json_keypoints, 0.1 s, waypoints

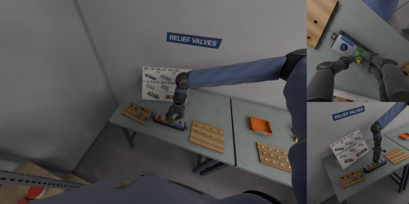R 601 -96 78, 1 0 -100, -31 95 0, 21, tips 0 -23 177, 15 21 178, -15 21 178. Base. Camera 135 3 822, 63 8 -77, 12 -99 0
{"arm": {"points": [600.2, -96.6, 197.7, 607.4, -115.8, 77.7, 594.9, -76.9, 77.7], "thumb": [0.0, -22.6, 176.9], "index": [15.2, 20.6, 178.3], "middle": [-15.2, 20.8, 178.2]}, "base": [0.0, 0.0, 0.000]}

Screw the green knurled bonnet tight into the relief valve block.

{"arm": {"points": [600.4, -95.9, 201.0, 617.0, -113.1, 81.1, 585.4, -78.1, 81.0], "thumb": [0.0, -25.2, 176.9], "index": [15.2, 23.1, 178.2], "middle": [-15.2, 23.3, 178.2]}, "base": [-0.1, -0.1, 0.000]}
